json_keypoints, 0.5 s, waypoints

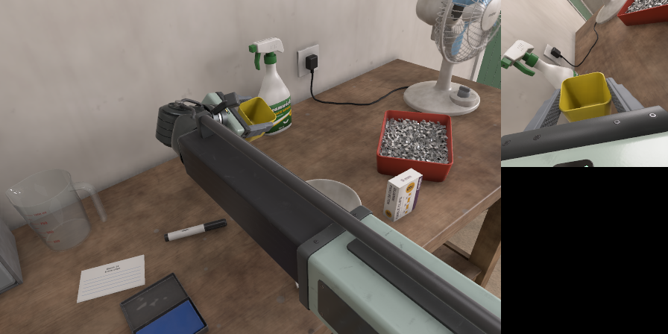R 518 -759 1032, -41 -83 -38, -65 56 -52, 74. Camera 340 -5 1462, 21 -77 -60, -98 -19 -11
{"arm": {"points": [567.2, -659.4, 1077.2, 548.9, -785.2, 1056.0, 488.0, -733.1, 1007.0]}}

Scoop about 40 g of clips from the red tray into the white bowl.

{"arm": {"points": [430.3, -727.8, 1073.6, 385.8, -844.2, 1056.6, 374.5, -806.2, 992.6]}}
